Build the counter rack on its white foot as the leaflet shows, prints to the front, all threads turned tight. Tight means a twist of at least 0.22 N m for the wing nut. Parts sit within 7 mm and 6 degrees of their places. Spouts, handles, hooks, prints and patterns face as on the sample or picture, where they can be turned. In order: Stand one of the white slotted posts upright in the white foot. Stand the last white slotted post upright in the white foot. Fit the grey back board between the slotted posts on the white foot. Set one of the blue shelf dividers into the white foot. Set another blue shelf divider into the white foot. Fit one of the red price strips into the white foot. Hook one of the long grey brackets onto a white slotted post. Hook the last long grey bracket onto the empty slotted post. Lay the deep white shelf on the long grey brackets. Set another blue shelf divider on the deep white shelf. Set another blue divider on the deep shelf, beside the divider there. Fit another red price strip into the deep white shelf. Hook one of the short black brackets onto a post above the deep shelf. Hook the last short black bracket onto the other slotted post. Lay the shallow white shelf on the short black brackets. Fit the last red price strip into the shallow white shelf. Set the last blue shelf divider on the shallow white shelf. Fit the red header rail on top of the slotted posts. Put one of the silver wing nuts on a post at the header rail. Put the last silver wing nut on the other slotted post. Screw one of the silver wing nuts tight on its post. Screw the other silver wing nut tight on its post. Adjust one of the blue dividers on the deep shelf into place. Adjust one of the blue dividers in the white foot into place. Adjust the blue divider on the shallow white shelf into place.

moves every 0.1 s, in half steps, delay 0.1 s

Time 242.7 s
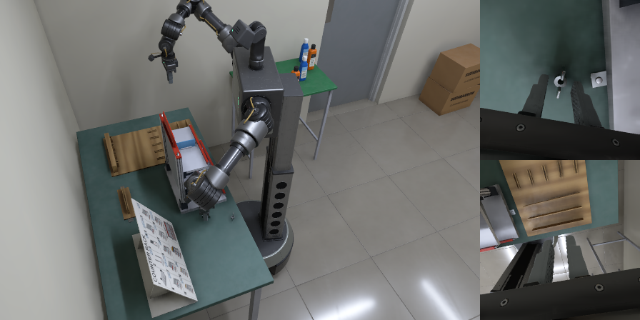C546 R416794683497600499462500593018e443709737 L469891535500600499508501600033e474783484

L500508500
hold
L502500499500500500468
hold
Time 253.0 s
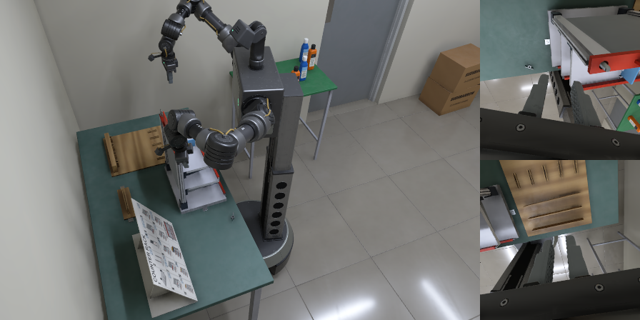C546 R416794683497600499462500593018e443709737 L453800534510596526482476596032e491721475

L542610485497472492500e509562475
L543610490497472492500e504568482
L544612491495474494500e504578482
L543610494494474495500
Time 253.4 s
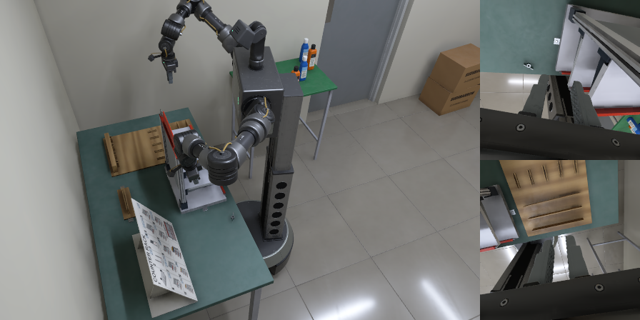C546 R416794683497600499462500593018e443709737 L461820532510596525465480592032e492731471

L545610496492474496500
L547610499492474496500
L550608502490476497500e495580497
L552606505489476499500
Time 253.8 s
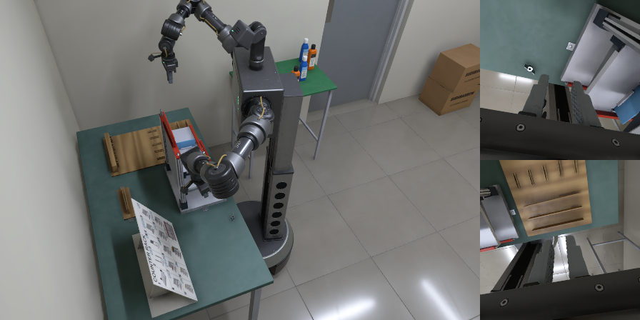C546 R416794683497600499462500593018e443709737 L470842532509597522449486585032e491745469

L559604504487474500500
L565600505486472501500e499580506
L569590507486468501500e501580512
L573580509484466502500e498576514
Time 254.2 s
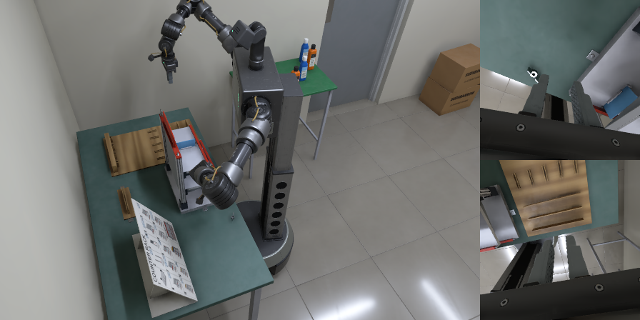C546 R415794683497600499462500593018e444709737 L482862533507599514434494575032e490762470

L570564509482462504500e498572514
L562546508485462504500e511568514
L549530507488460504500e511556511
L539522505490460503500
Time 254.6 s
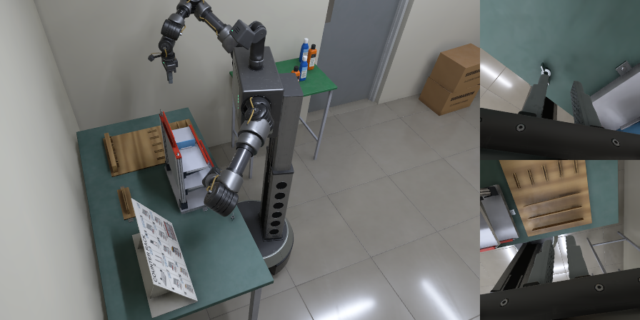C546 R415794683497600499462500593018e443708737 L495875534502600505417499556032e490776473

L528516503494458502500
L521514504496458501500
L514510502496460501500
L510510503498462501500
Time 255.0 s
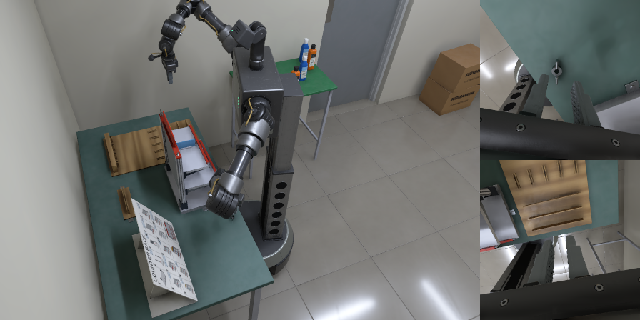C546 R416794683497600499462500593018e443709737 L500878535500600501405500530032e491783475

L506518501500470500500
L504528499500480500500
L502524499
hold
